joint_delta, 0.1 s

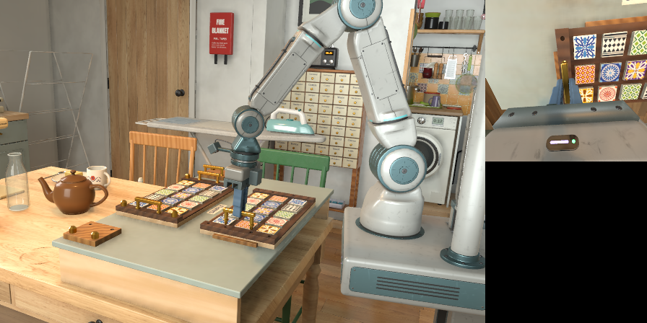R joints -10 15 6 130 -6 32 32, 427 94 186, 6 -1 -100, -19 -98 0, 11. Torso joints 516. Base. Camera 201 1093 556, 21 -95 -23, -97 -23 4

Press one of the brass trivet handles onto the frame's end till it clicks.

R498507499504497489502489 B500500500
